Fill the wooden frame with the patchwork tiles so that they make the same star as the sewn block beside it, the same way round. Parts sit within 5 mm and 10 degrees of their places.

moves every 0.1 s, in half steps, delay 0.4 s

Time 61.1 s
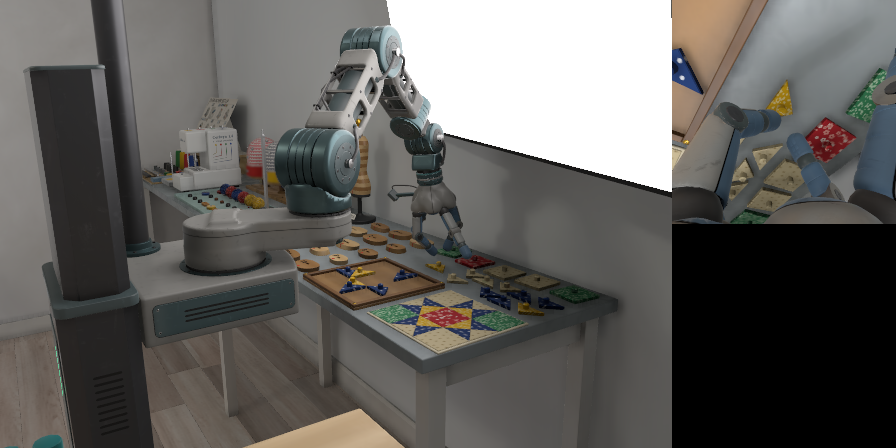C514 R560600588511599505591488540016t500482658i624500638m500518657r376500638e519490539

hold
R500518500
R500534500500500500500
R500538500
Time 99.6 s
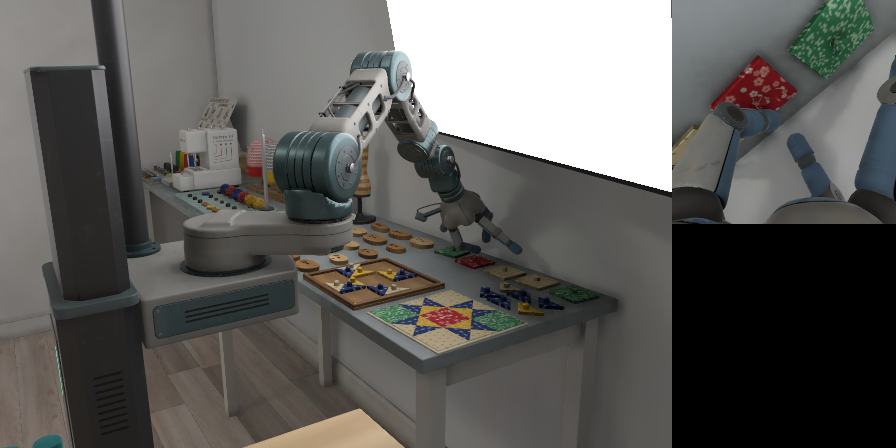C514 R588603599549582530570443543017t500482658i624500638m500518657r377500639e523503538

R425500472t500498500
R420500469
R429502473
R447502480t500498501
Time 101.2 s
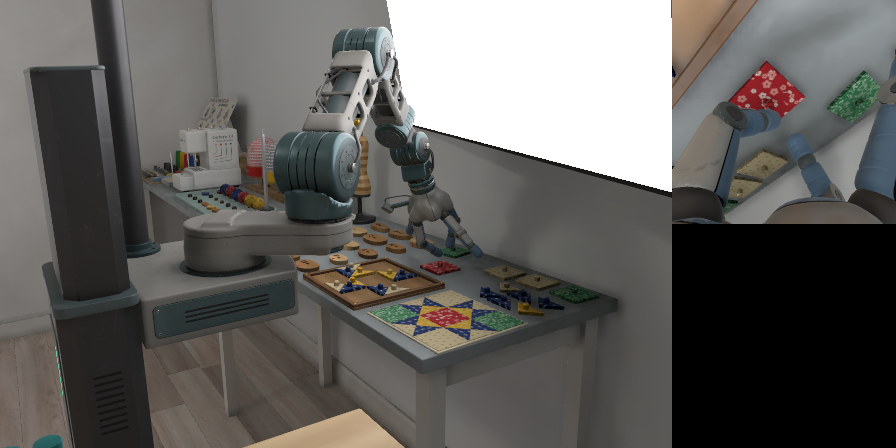C514 R561600588525596514583471547017t500482658i624500638m500518657r377500639e516491533

hold
hold
hold
R502508500t500490500m500510500
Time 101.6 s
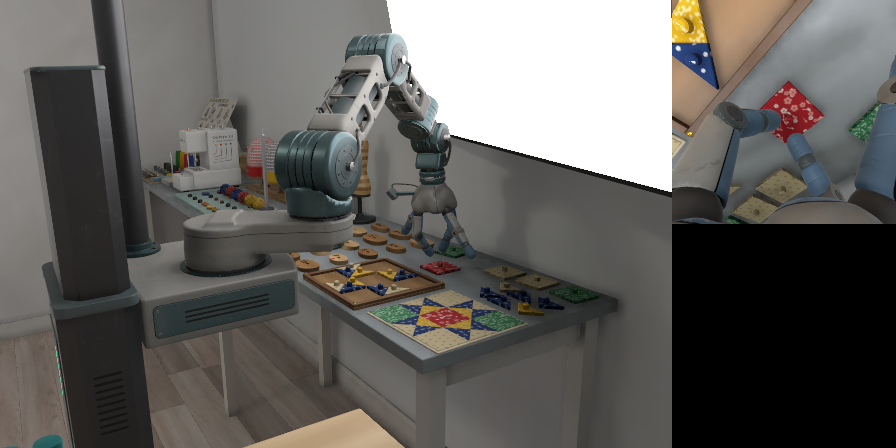C514 R557600586505600503588495548017t500482658i624500638m500518657r377500639e521494536

R502514500498500500500
R502520500e505516503
R500524500
R500526500
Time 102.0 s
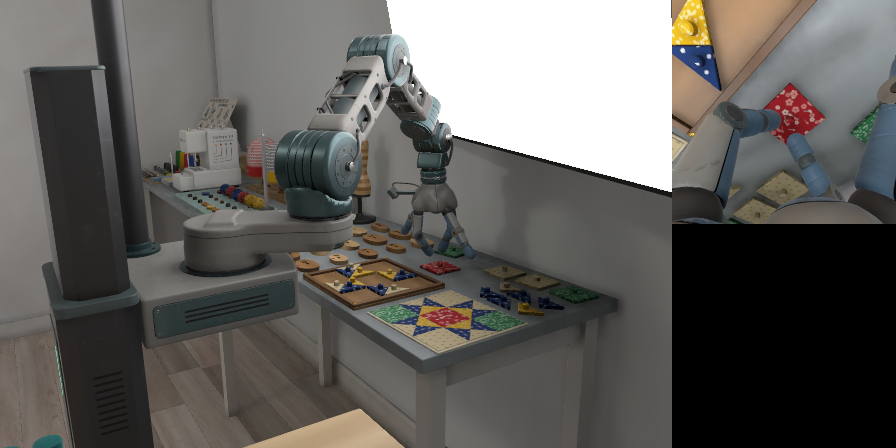C514 R557601586504600502588495548026t500477658i624500638m500522657r377500639e521494536

R500524502
R500520500
R500512500
hold
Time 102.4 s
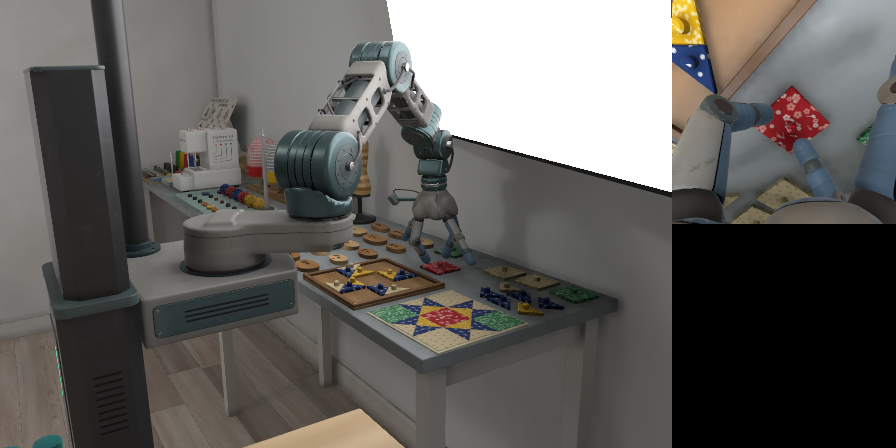C514 R557606586504600501588496548037t500472658i624500638m500528657r377500639e522497538

R500502500
hold
hold
Rt500506500m500496501
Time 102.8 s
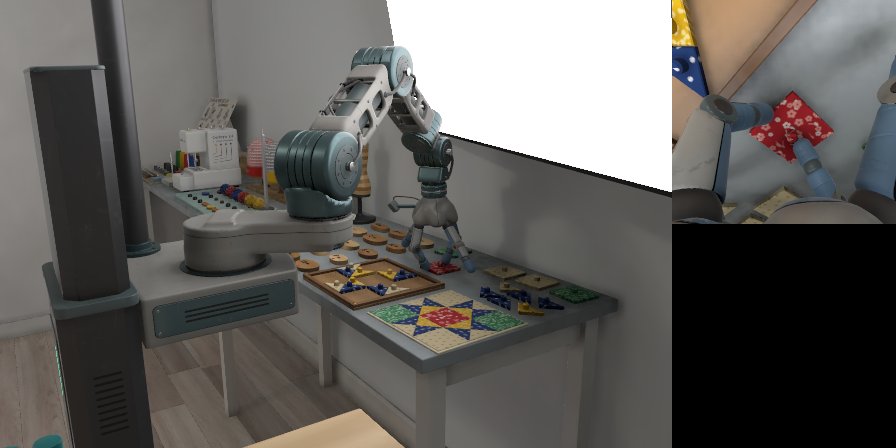C514 R558608586504600502588496548037t500472658i624500638m500528657r377500639e523499539

Rm500496500
Rt500506500m500495500
R500502500500500502500t500506500m500499500
Rt500506500
Rt500504498m500492497
Rt500511493i495500505m500480491r502500502
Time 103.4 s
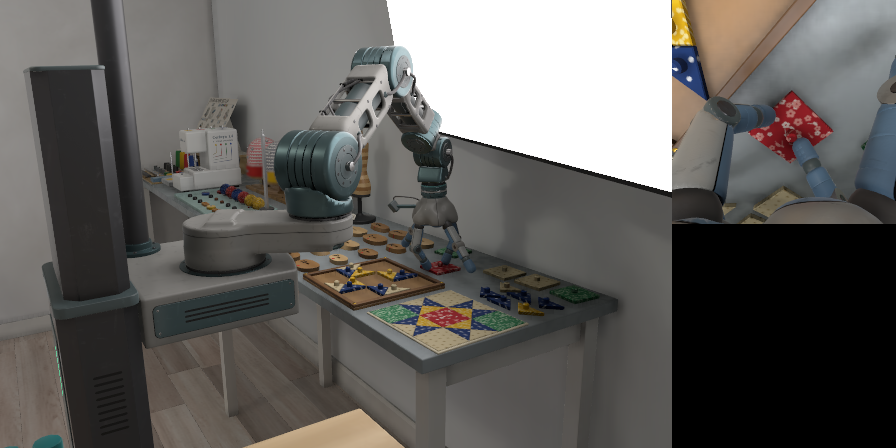C514 R558608586504600502588495548030t500477658i624500638m500526658r377500639e523499538

R500504500t500517489i493500506m500469484r506500505
Rt500520488m500469482r507500506
R500500498i493500505m500470483r507500506
R500494500i493500505r507500505
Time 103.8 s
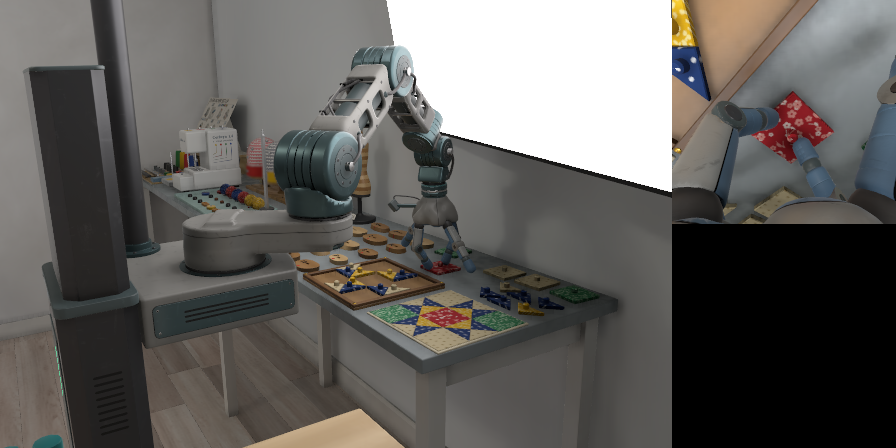C514 R558608586504600502588496548028t500479658i623500639m500526658r377500639e523499538

R500484500i493500505m500471484r507500505
R498472498i493500505r507500505
R493462495i493500505r507500505
R477460488500486500500i493500504r507500505
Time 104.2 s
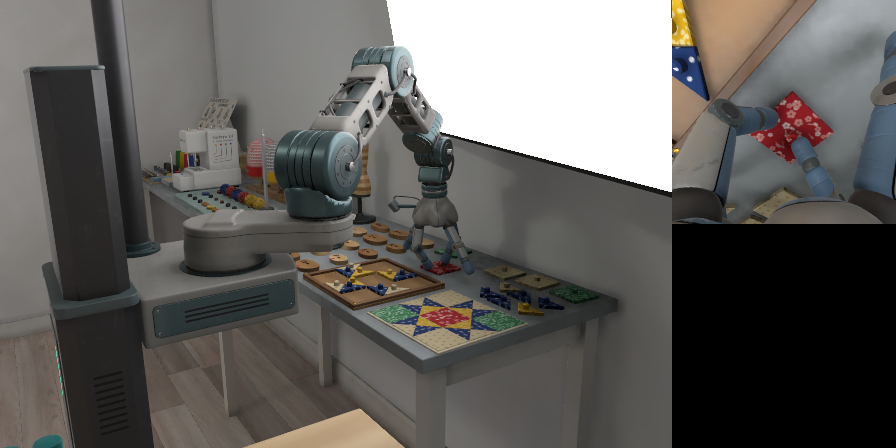C514 R558608586504600502588496548027t500478657i615500645m500524657r384500645e523498538

R457466476500460500500i493500504r504500502
R436476464500432500500r500500499
R420488455500410500500i495500502r497500498
R410496448500398500500
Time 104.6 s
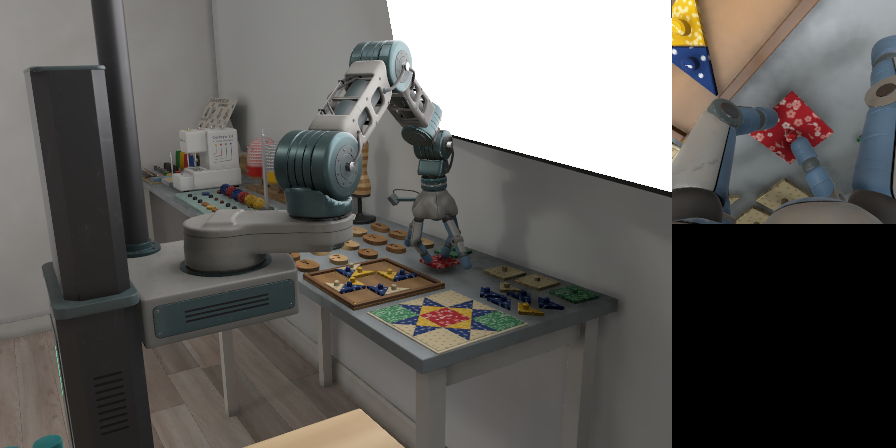C514 R555601585504600502586496551027t500478657i606500652m500524657r393500651e520494535

R408500447498394500500i496500502
R412500448498396500500
R419504453498400502500e468486461
R433510462498412502500
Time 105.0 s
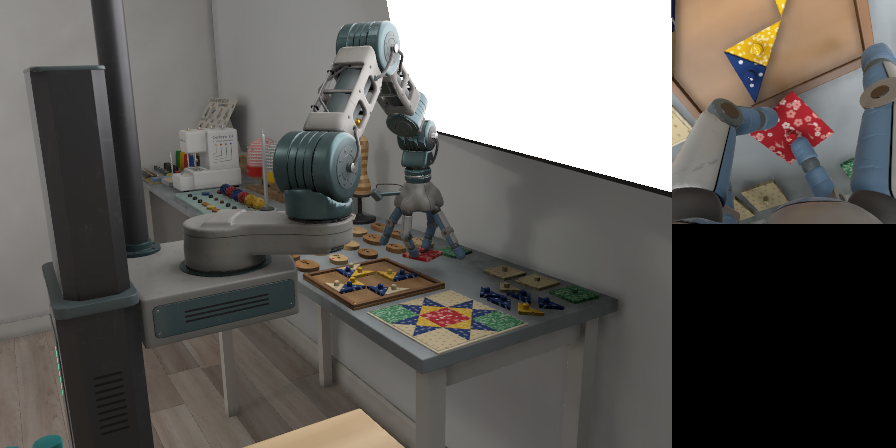C514 R542598578503600504550495586027t500478657i601500654m500524657r393500651e512485525

R452516473500430502500
R473516487500454500500
R489508494500480500500
hold
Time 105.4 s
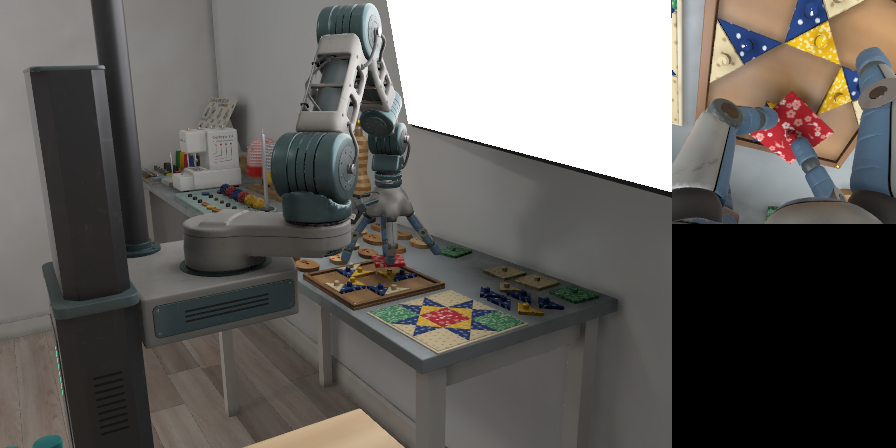C514 R523599566499600504471496596027t500478657i598500656m500524657r392500651e505481517

hold
hold
hold
R502510500498500502500
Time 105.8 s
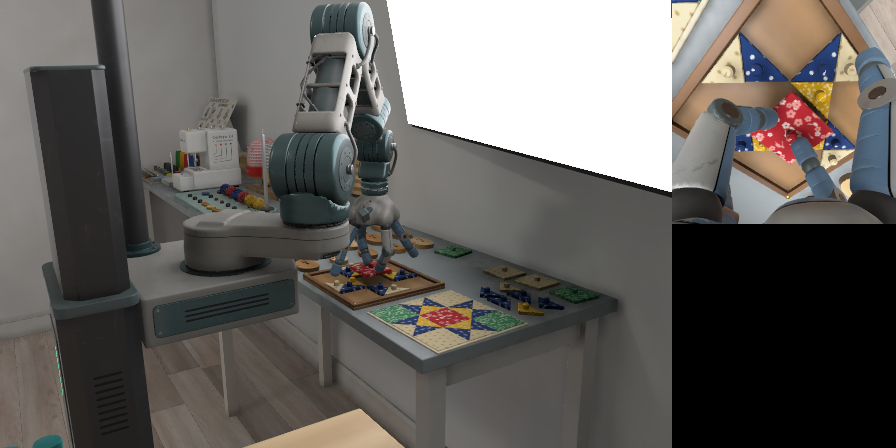C514 R519601564498600504452495588027t500478657i598500656m500524657r392500651e504481517

R502520500496500503500
R502524500
R500520500
R500514500
R500508500
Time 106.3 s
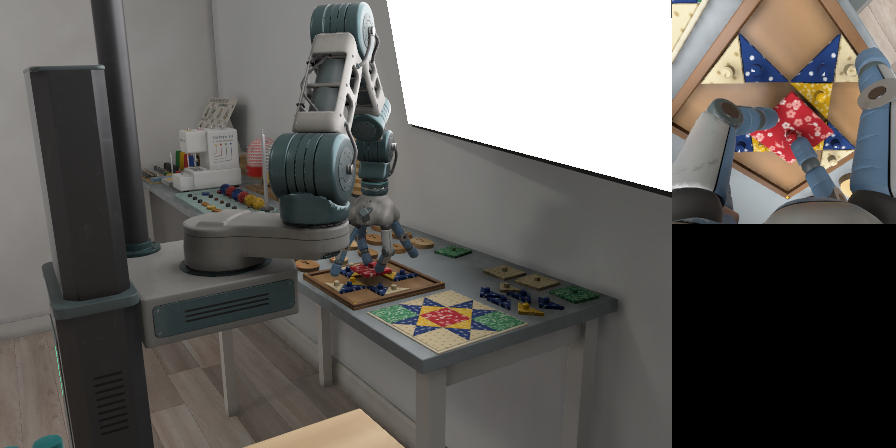C514 R519603564497600503452496588027t500478657i598500656m500524657r392500651e505482519

R500504500
hold
hold
hold
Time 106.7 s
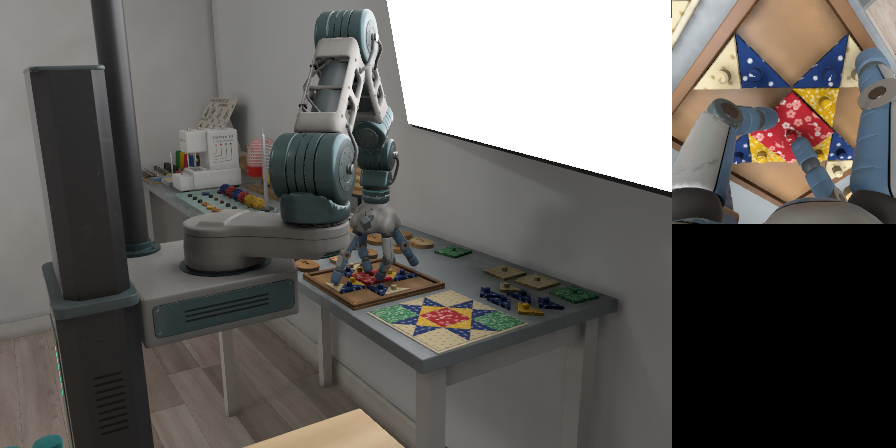C514 R519606564497600503452496588027t500478657i598500656m500524657r392500651e506484521

Rt500511495m500485494
Rt500499500m500499500
Rt500498500m500502500
Rt500496500m500504500
hold
Rt500496500i509500495m500501500r495500496
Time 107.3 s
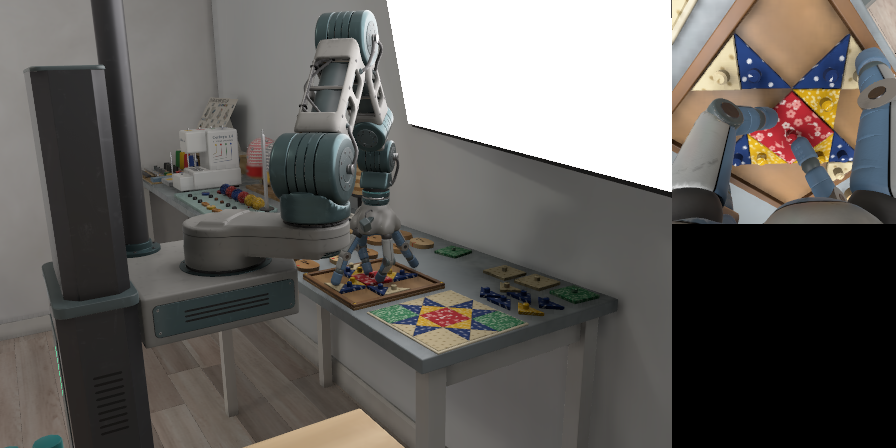C514 R519606564497600503452496588029t500477658i598500656m500525657r392500651e506484521

Ri515500491r490500492
Ri520500487m500499500r490500492
R500494500t500499500i516500489m500501500r490500492
R500486500i511500492m500501500r493500494
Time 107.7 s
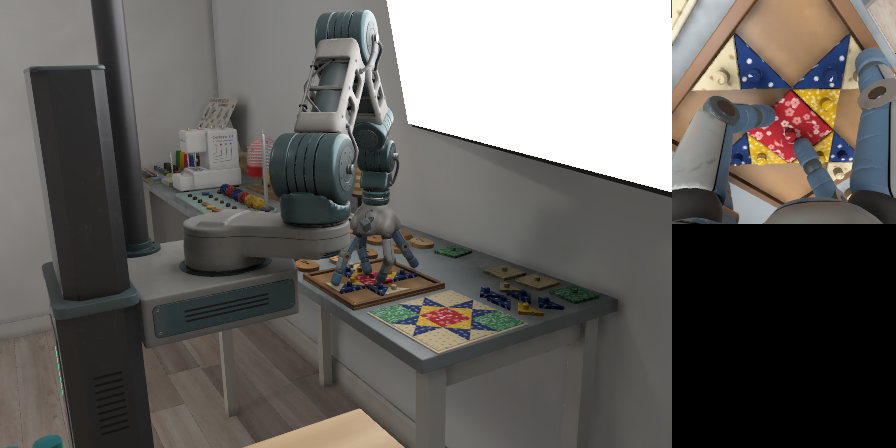C514 R519606564497600503452496588036t500473657i601500654m500528657r389500649e506484521

R504474497i508500494r495500496
R509464494
R511468496r499500499
Rr499500499
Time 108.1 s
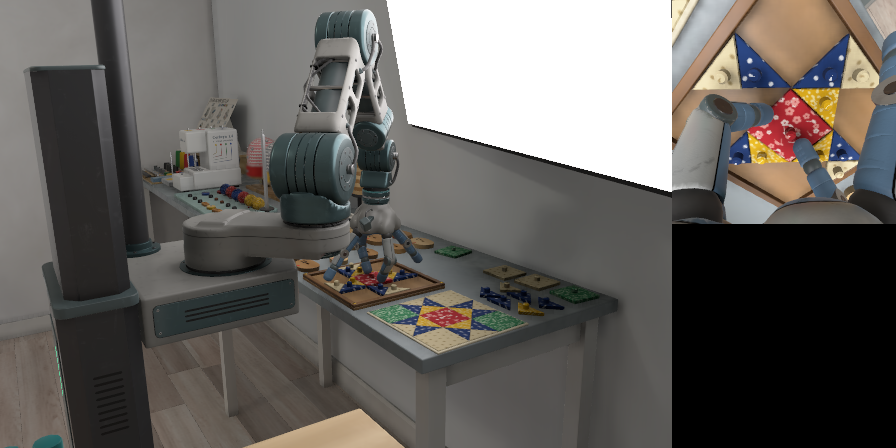C514 R519605564497600503452496588037t500472657i619500643m500528657r379500641e506483520

R502498500i501500499
hold
hold
R531492490493498495500t500510500m500490500
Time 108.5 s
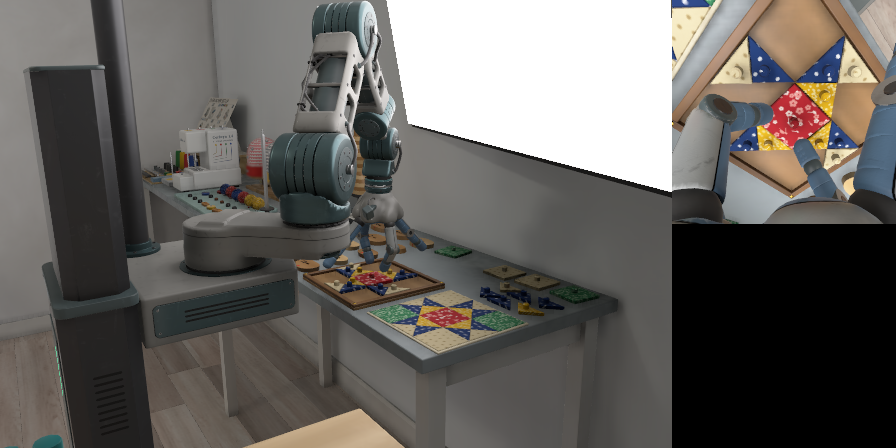C514 R521599563497600503452496588037t500472657i623500639m500528657r377500639e505481517

R563488477486498492500t500505498i499500500m500493497
R590490468479498488500t500504500i500500499m500497500
R601498464475498485500t500504500m500496500
R605500463472498483500t500503501i501500499m500498502
R607500463472498483500t500504500m500497501
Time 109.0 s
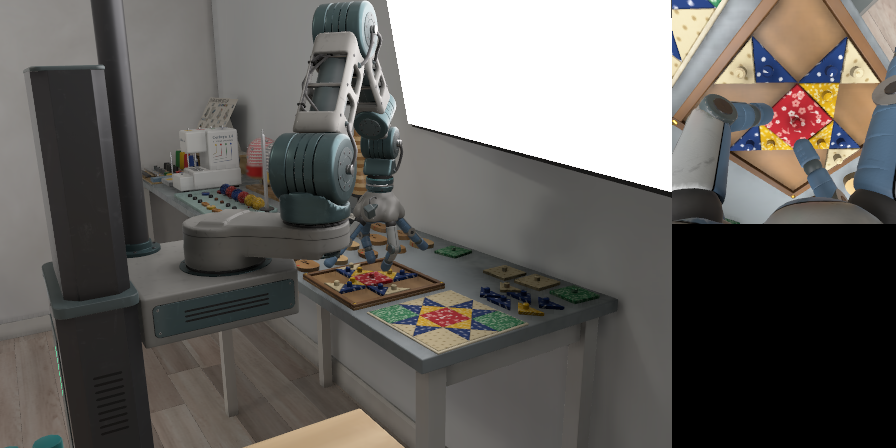C514 R527598561500600498451501587026t500478657i624500639m500523657r376500639e507481517

R606500461472496481500t500504498m500494497
R604502461472496481500t500512494i498500502m500483491r503500503
R597502465474496481500t500503499i500500501m500495498r500500499
R590502470476496482500t500505498i498500502m500491496r502500502
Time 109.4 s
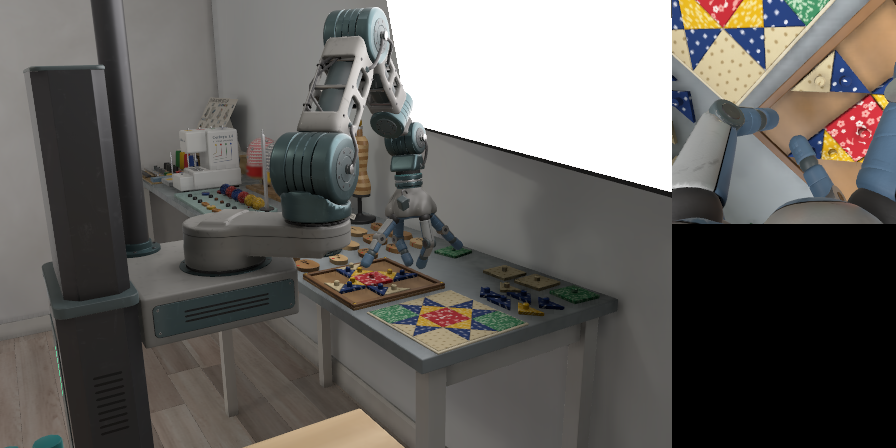C514 R549598553510597480451523584020t500481657i624500638m500520658r376500639e513485523

R571500476478498484500t500505497i494500505m500490495r505500504
R551500482483498487500t500494503i501500499m500508504r499500499
R527500491490498492500m500511506
Rr496500496
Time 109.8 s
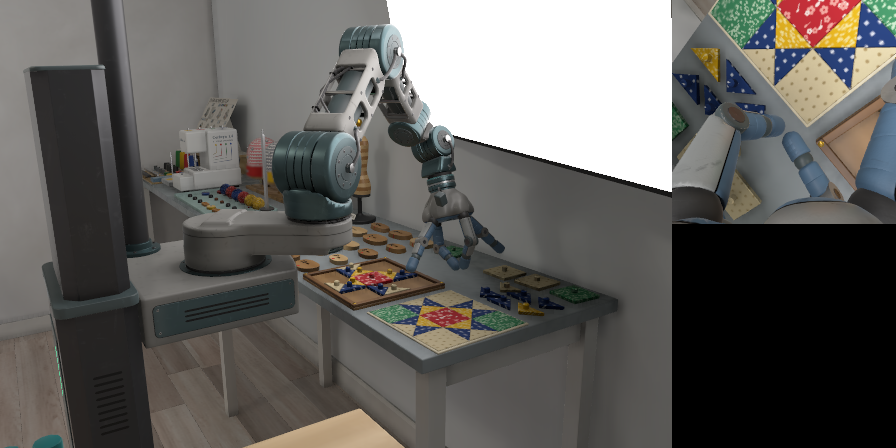C514 R568598545520591464453541578003t500488654i623500638m500510653r377500640e520493532

hold
hold
hold
hold
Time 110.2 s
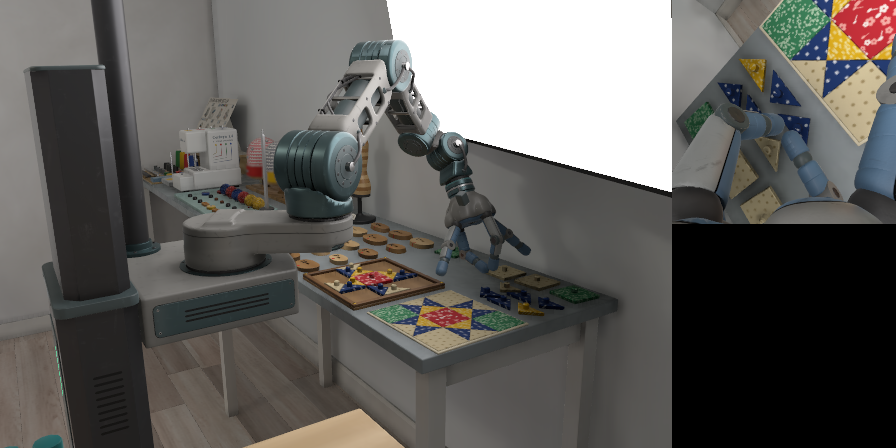C514 R577598542526586456455551573014t500483657i624500638m500516657r377500639e522496536

R511520484
R519536470
R515536473e516522489
R504520491
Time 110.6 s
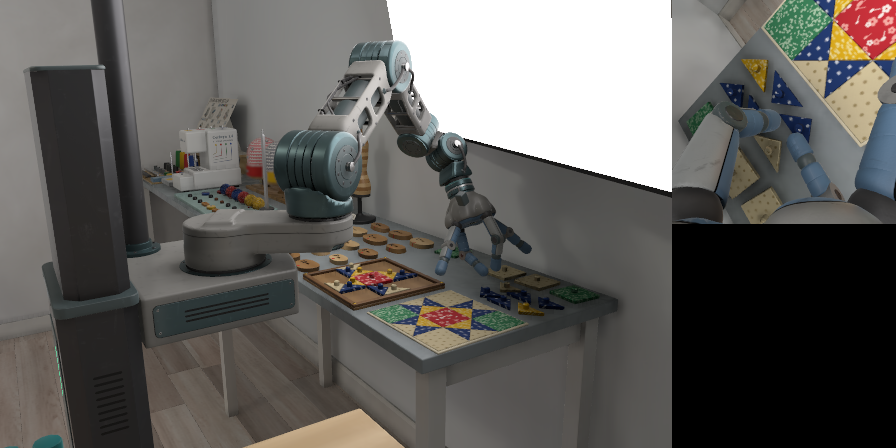C514 R577598542527586456455551573017t500482657i624500638m500518657r376500638e522496536

R494508509
R486502523
R474502544
R463500560
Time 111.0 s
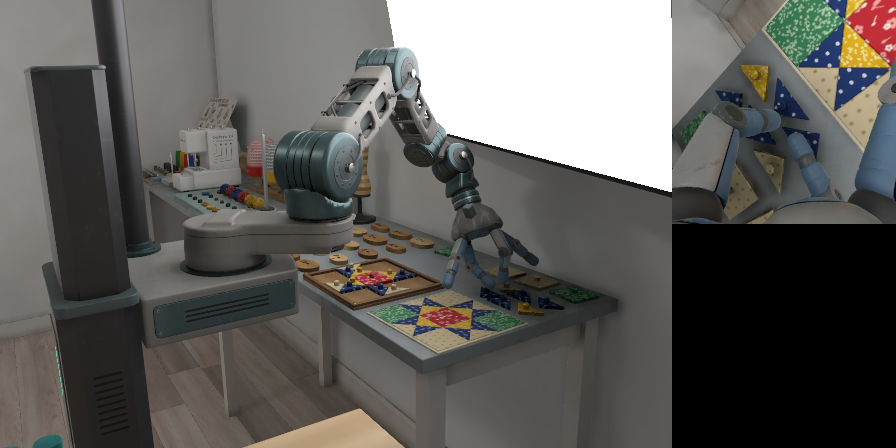C514 R580604537527586456455552573017t500482657i624500638m500518657r376500638e525500535

R457500572m500502501
R457500572
R457500570m500503501
R459500569
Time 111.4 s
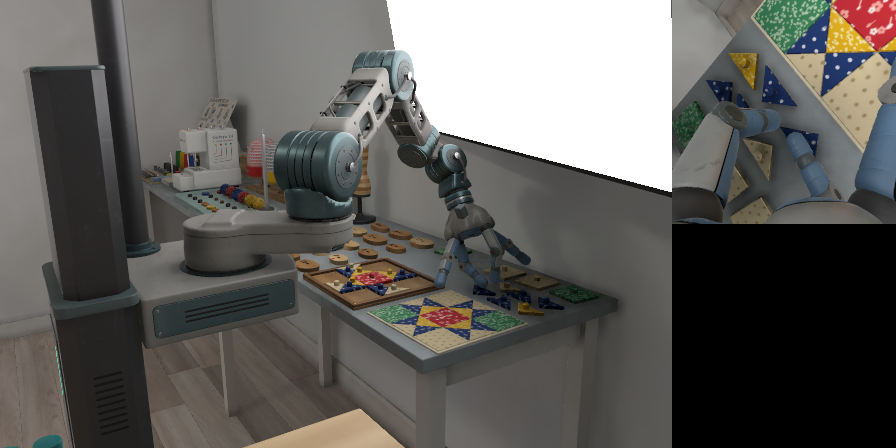C514 R573604548527586456455552573016t500482657i624500638m500517657r376500638e522501540

R457502572
R457502572e472522542
R459500571m500503501
R460500565
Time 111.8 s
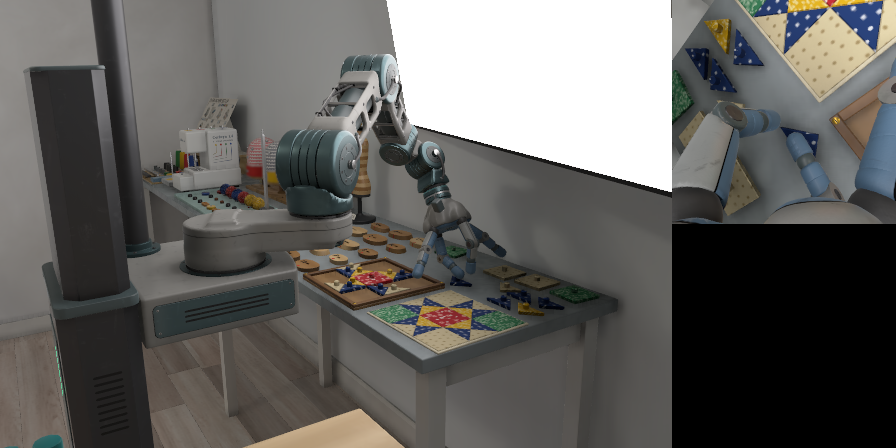C514 R564604563527586456455552573016t500482657i624500638m500517657r376500638e516503550

R468502555m500503501
R477500537
R489492518m500504502
R498486502500502500500
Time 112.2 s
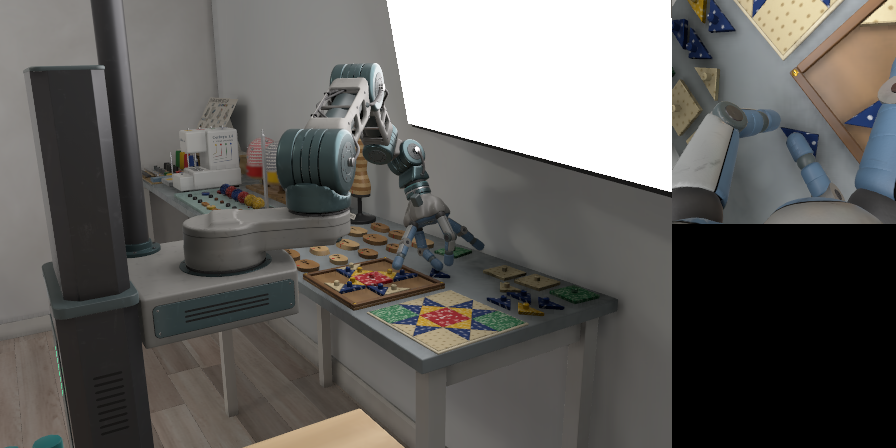C514 R555604577527586456455552573016t500482657i624500638m500517657r376500638e510507559

R499482496504516501500m500500501
R491484496509534504500m500498499
R480488494515554505500
R472492491522570506500e535496440
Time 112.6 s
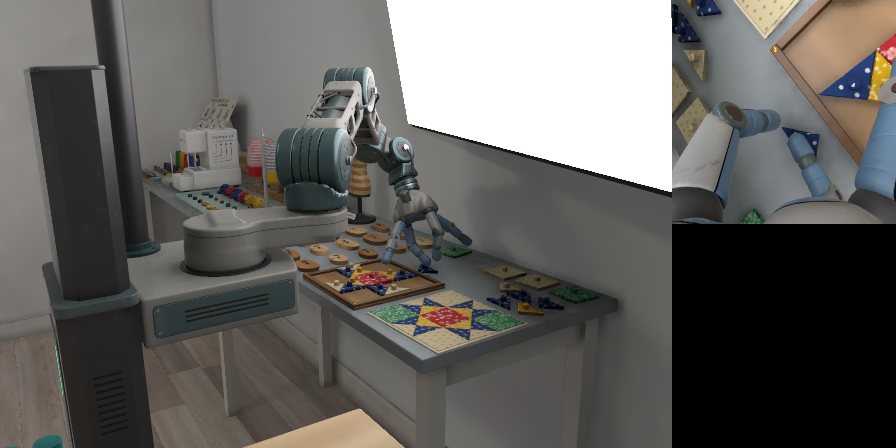C514 R553602580526586456456551574019t500482657i624500638m500520658r376500638e508507563

R463494489525580503500e537498417
R461496487525586501500
R480498502526590499500
R507498517527592495500
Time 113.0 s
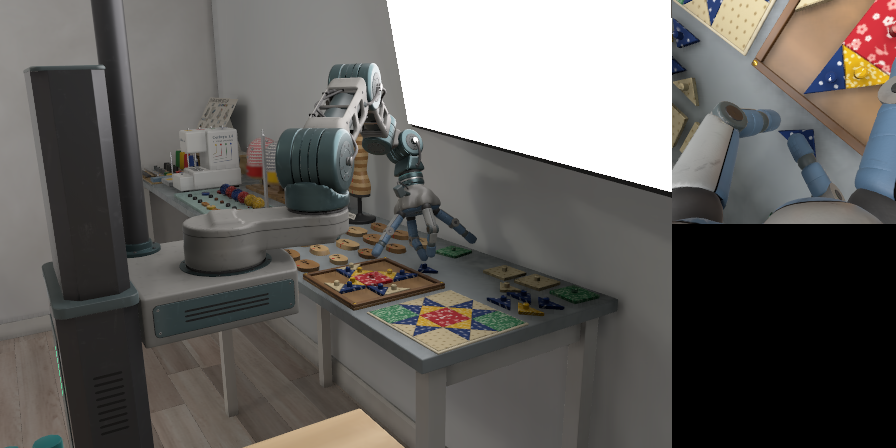C514 R548600580506592460491540591017t500482657i624500638m500518657r376500638e512506556

R527498523527592491500
R533500524524590487500
R530500519520576486500
R523500514514558487500
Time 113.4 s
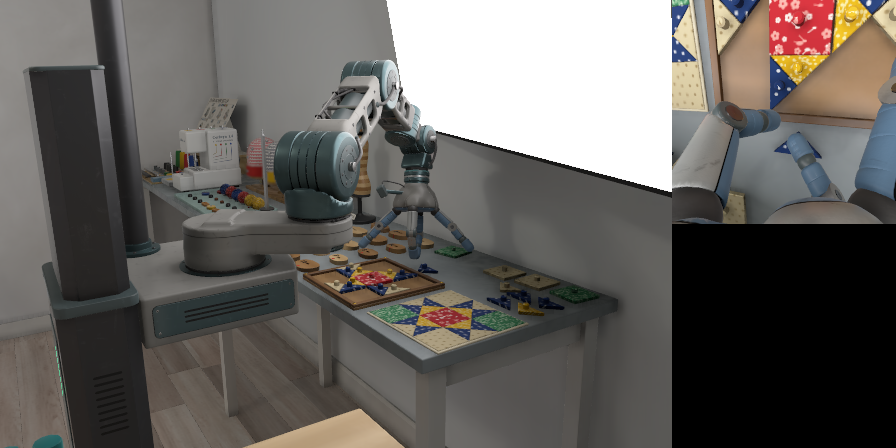C514 R545600581491597477543525587017t500482657i624500638m500518657r376500638e519505540

R512500508509534492500
R505500503
hold
R500500500500500500500
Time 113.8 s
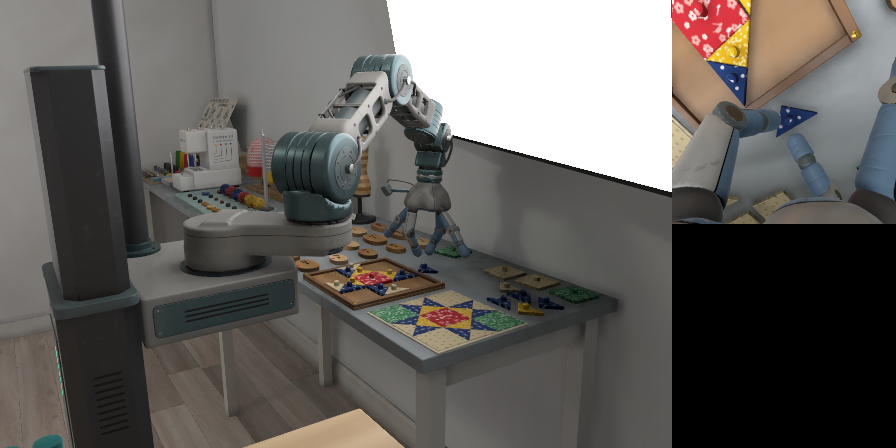C514 R551600586494600496586508550017t500482657i624500638m500518657r376500638e522502534

R500500500
hold
R500514500
R500530500500502500500e505524505
R500536500e505526505
R500532498
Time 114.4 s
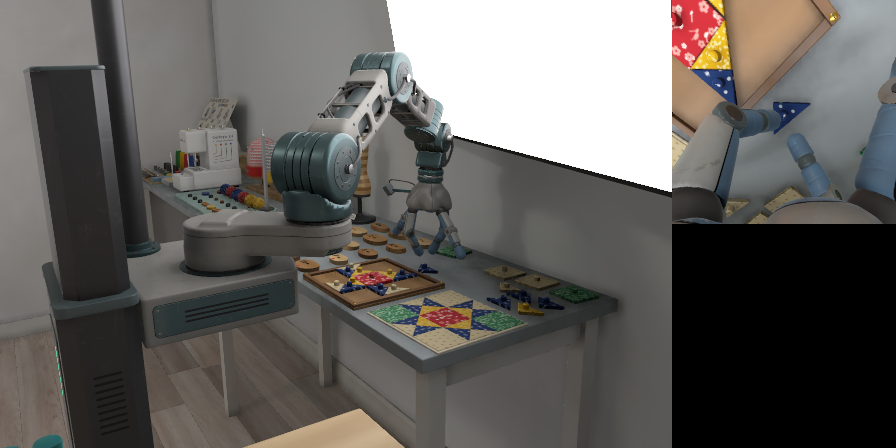C514 R551600586494600497588507548017t500482657i624500638m500518657r376500638e522501533

R500522500
R500514500
hold
hold
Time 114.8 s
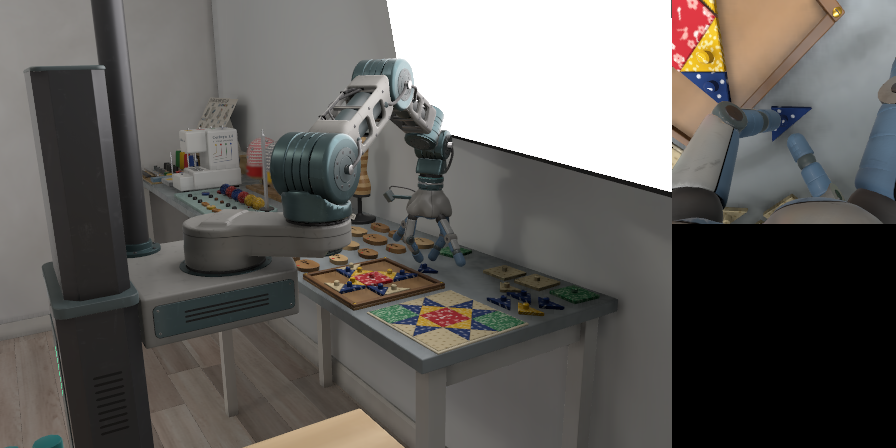C514 R551607586494600497588507547017t500482657i624500638m500518657r376500638e523506535

Rt500503500m500497500
Rt500505500m500495500
Rt500505500
Rt500505500m500495500
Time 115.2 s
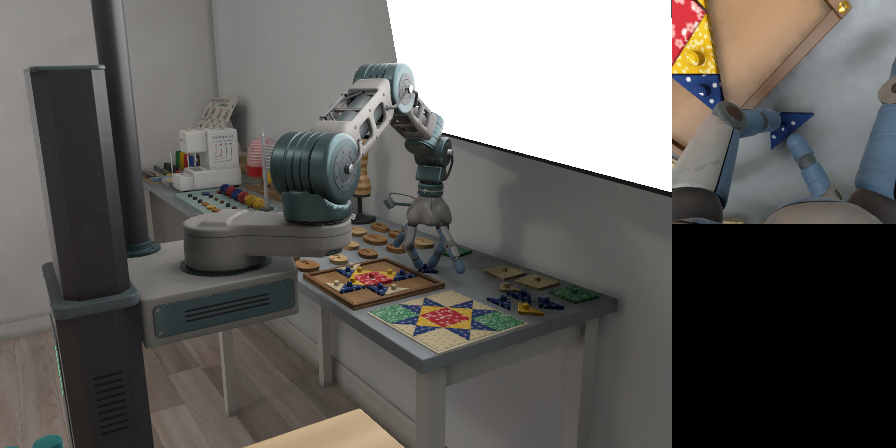C514 R551608586494600497588507547017t500482657i624500638m500518657r376500638e523506535

Rt500501499i500500501m500499499
Ri498500502r501500501
Ri497500503r502500502
R500500500
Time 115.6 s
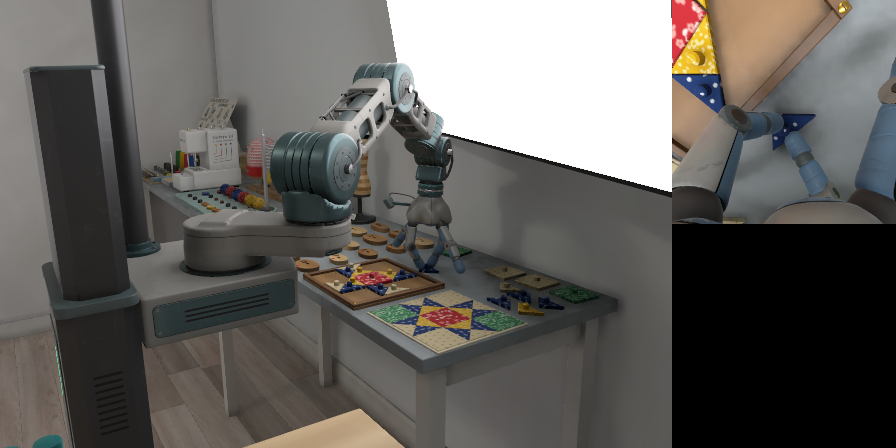C514 R551608586494600497588507547009t500486658i624500638m500515658r376500638e523506535

R500498500
R500490500r502500502
R500480500
R497468496
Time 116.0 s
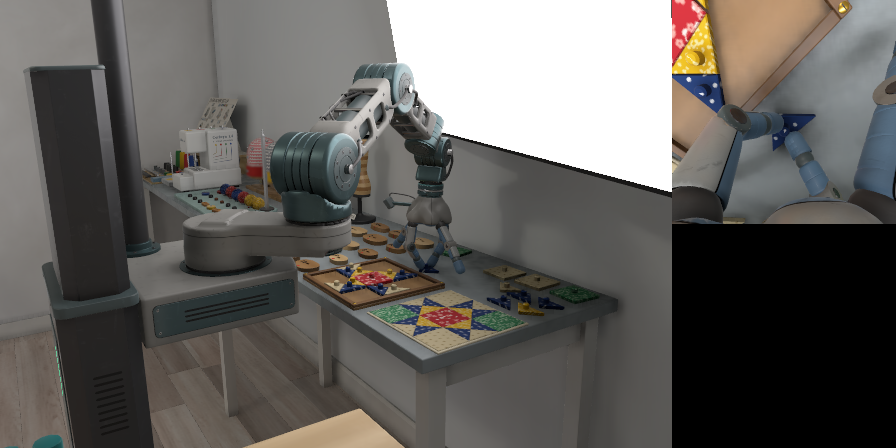C514 R551608586494600497588507547010t500486657i622500640m500515657r378500639e523506535

R494460491
R482462471
R465468446
R450480422
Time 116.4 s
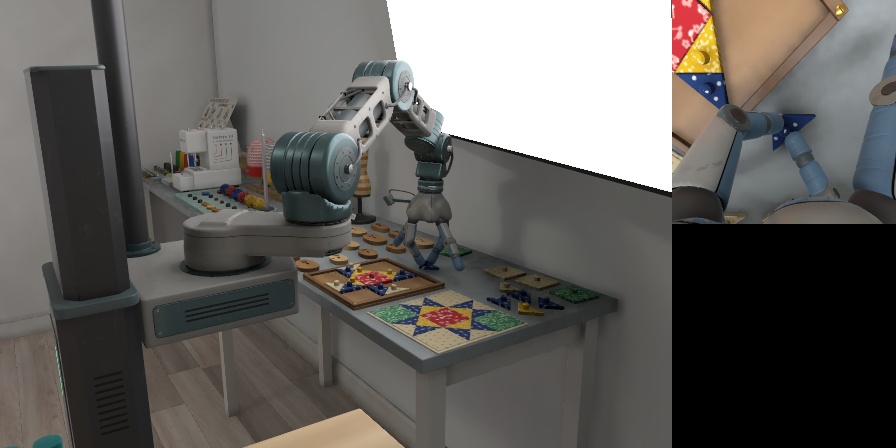C514 R551603585494600497588507547010t500486657i621500641m500515657r379500641e522504534

R441492408
R441500408
R444502413498498502500
R456510433
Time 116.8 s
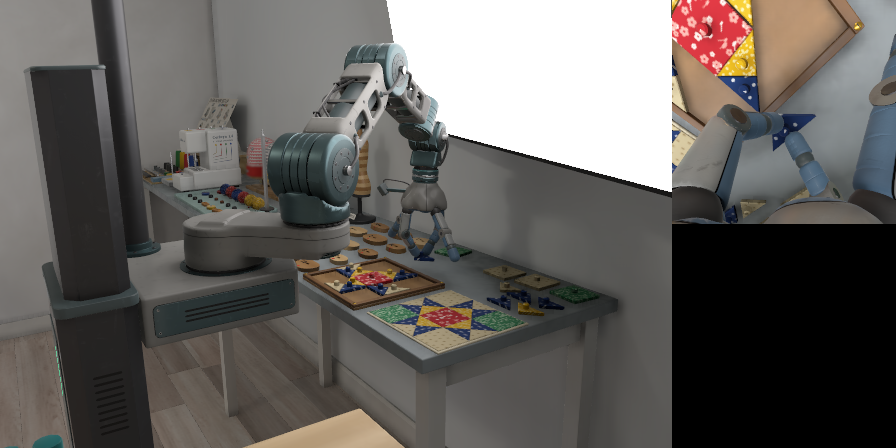C514 R545598575494600497588506547010t500486657i621500641m500515657r380500641e517495524

R470518453e482496473
R485516476
R494506491
hold
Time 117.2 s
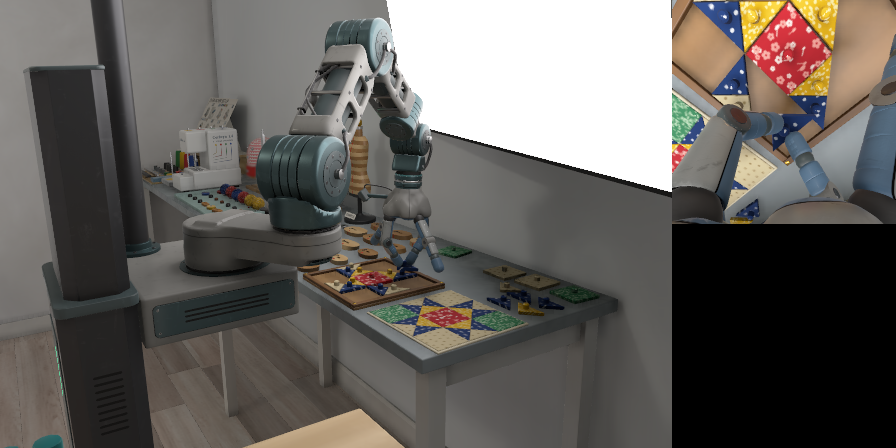C514 R533599557494600497588506548010t500486657i621500641m500515657r380500641e510487512

R500500500500500500500m500498499
hold
hold
R498510500
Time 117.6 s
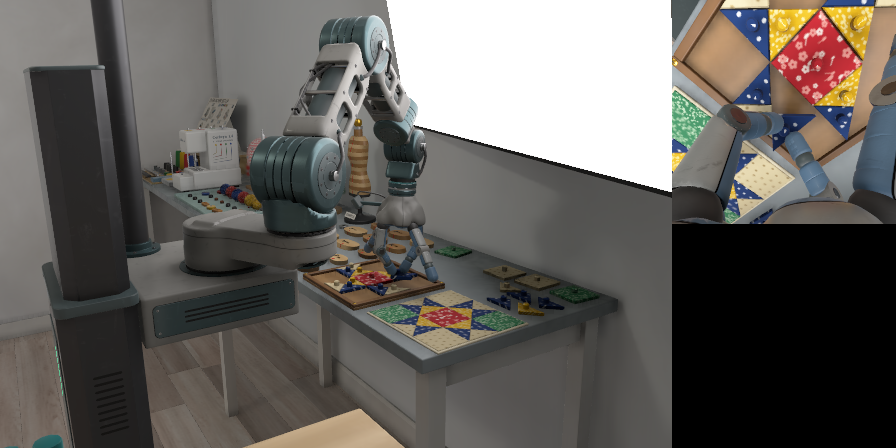C514 R531601554494600496588507548010t500486657i621500641m500515657r380500641e509488510

R496522499502500498500
R495526497
R497522496
R500516500
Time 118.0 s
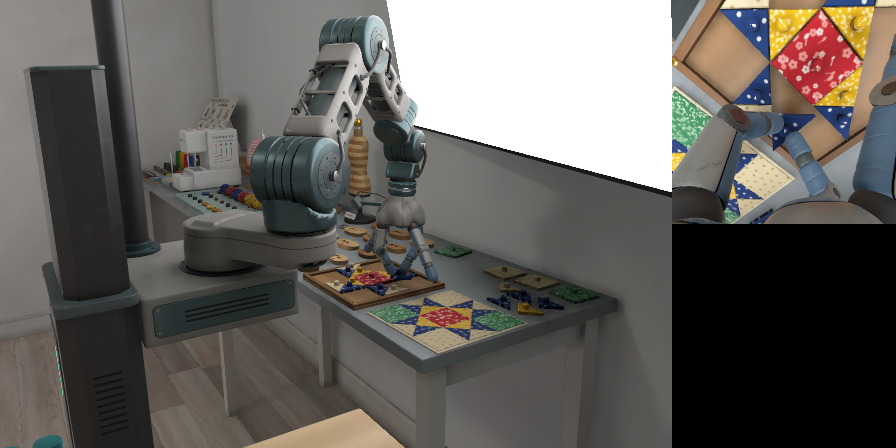C514 R531602554494600497588507548010t500486657i621500641m500515657r380500641e509488510

R500510502
hold
hold
hold
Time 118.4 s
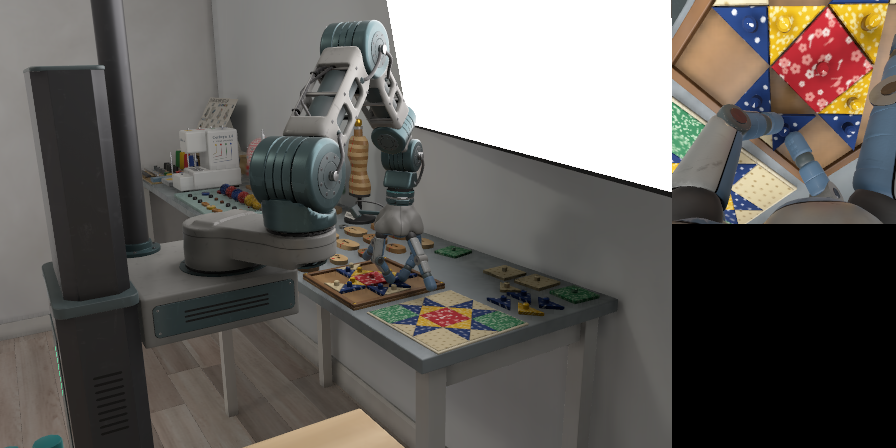C514 R531606554495600497588506548010t500486657i621500641m500515657r380500641e509490512

Rt500501500m500499500
Rt500499500m500501500
Rt500497500m500503500
Rm500502500
Rr499500499
Rt500499500i502500499r498500498
R500492500i502500498m500501500r497500498
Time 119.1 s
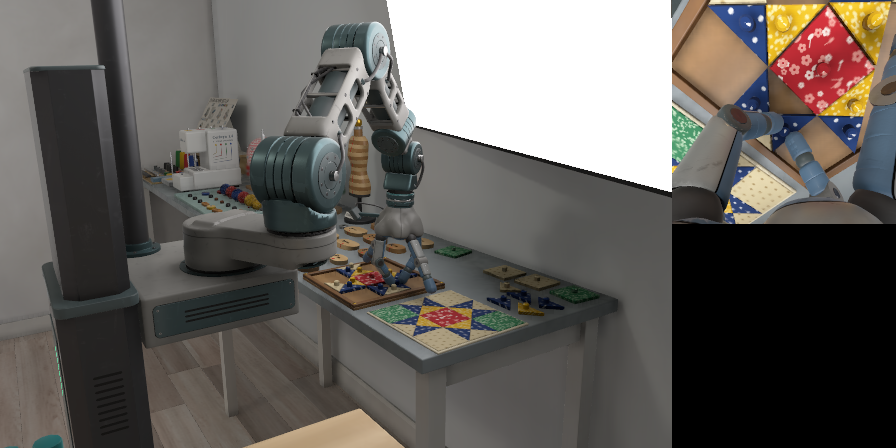C514 R531607554495600497588506548013t500484657i621500641m500516657r380500641e509490512

R500482500t500499500
R506470497i502500498r498500498
R513464493500502500500r499500499
R537466481503512493500
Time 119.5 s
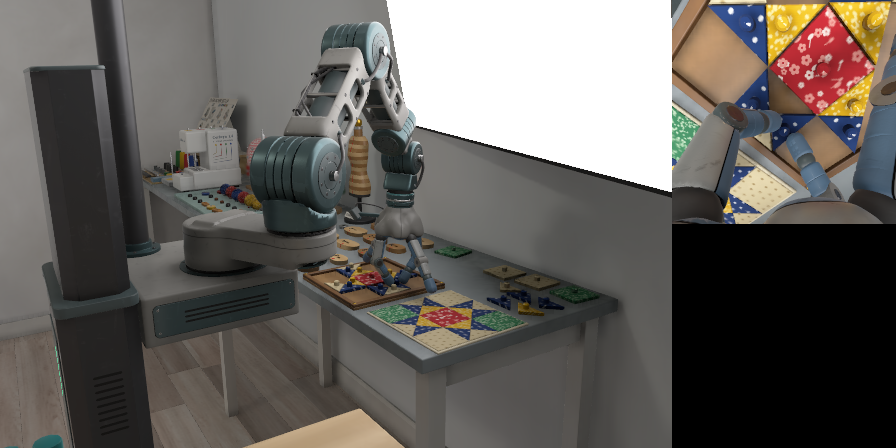C514 R531606554495600497588506548015t500483657i622500640m500517657r377500639e509490512

R565476467507528482500
R591488454509542472500
R606496447510552466500
R614500445506558460500e498508480
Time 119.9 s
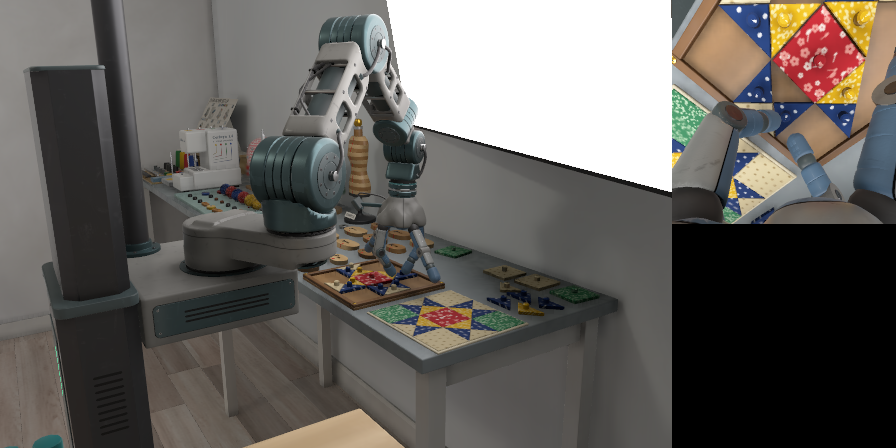C514 R536599551498600499591502542017t500482657i624500638m500518657r376500638e508486507

R616500445504560458500
R610500448500558459500
R601502454494554460500
R583502463491546467500
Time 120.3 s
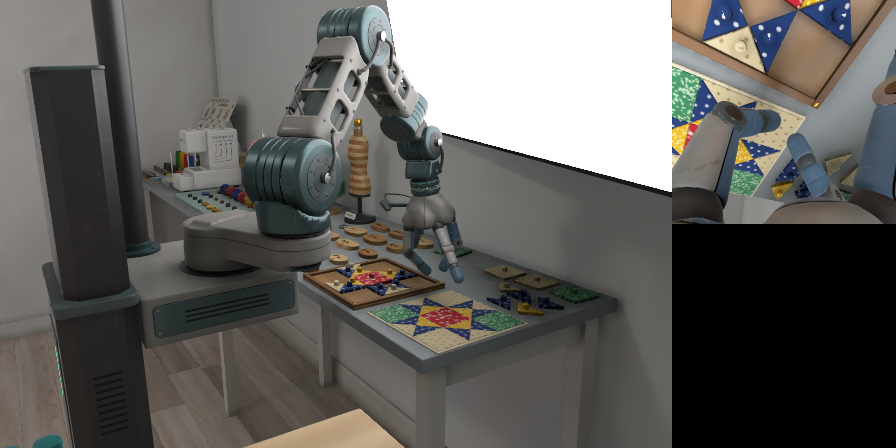C514 R559598540523597500597477505017t500482657i624500638m500518657r376500638e508485501

R560500474493536473500
R534500485495520483500
hold
R502500502500502498500
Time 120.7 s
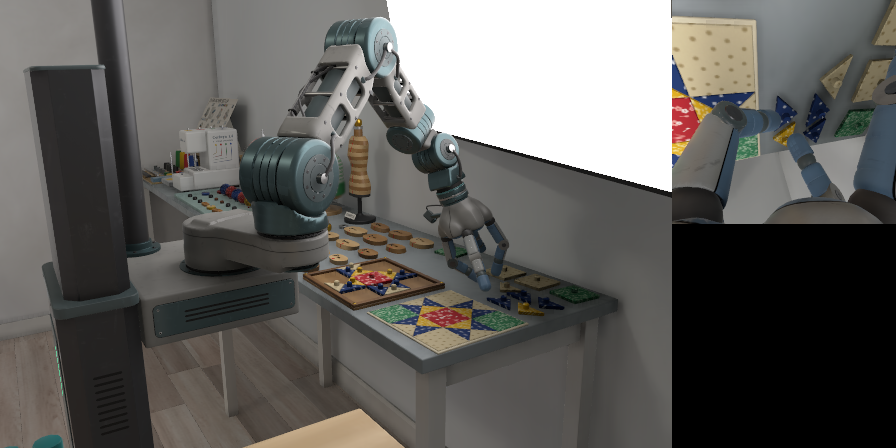C514 R578598531543590487586456475017t500482657i624500638m500518657r376500638e512490505

hold
R502502500
R513516491
R525534481
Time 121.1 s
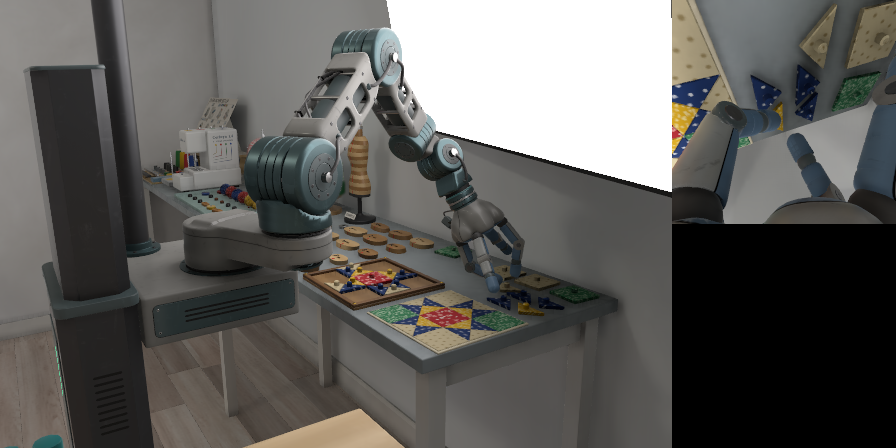C514 R582598529547586481580449468017t500482657i624500638m500518657r376500638e514493509

R523536481
R511524492
R498510509
R488504521
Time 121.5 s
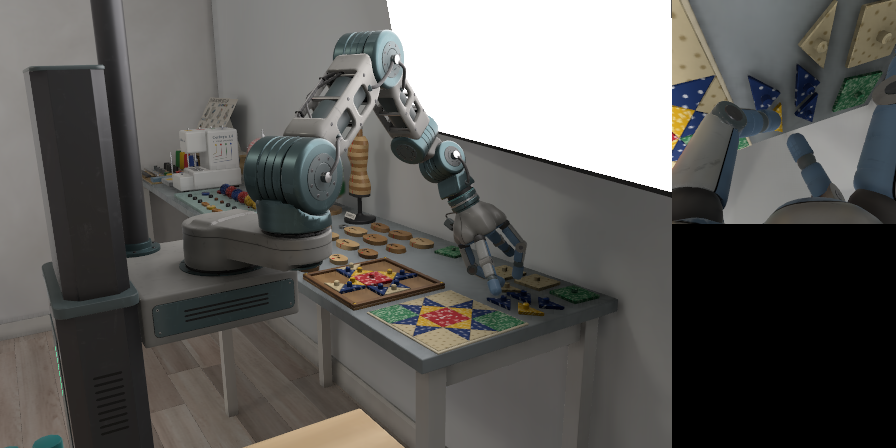C514 R586602527547586481580449468017t500482657i624500638m500518657r376500638e516495509

R477502539
R468500557t500499501
R463500570e478512543
R461500573
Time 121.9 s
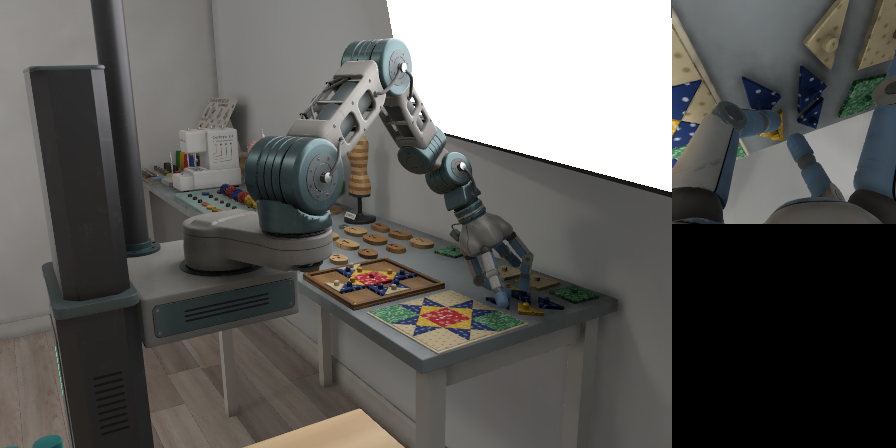C514 R585604528547586481580449468016t500483657i624500638m500518657r376500638e518497510

R461500573t500498501
R463500570
R469502559t500498501
R477500541
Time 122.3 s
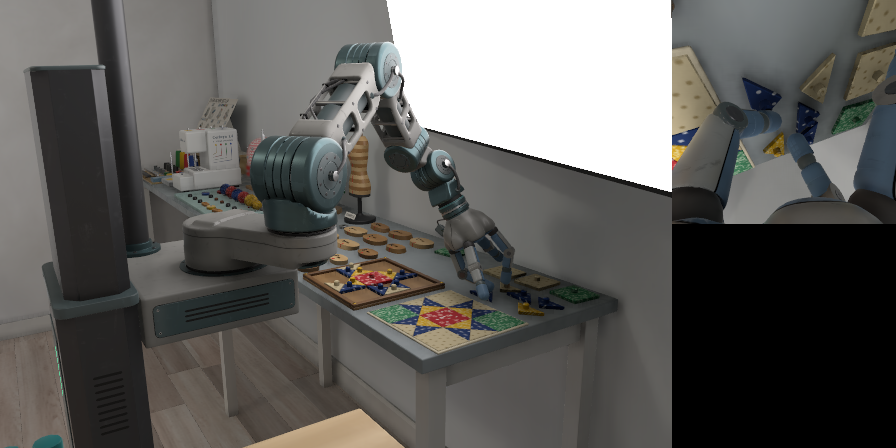C514 R578604542547586481580449468016t500483657i624500638m500518657r376500638e514498518

R490494522
R497488507
R502484498501490504500
R501488496504478509500t500501499
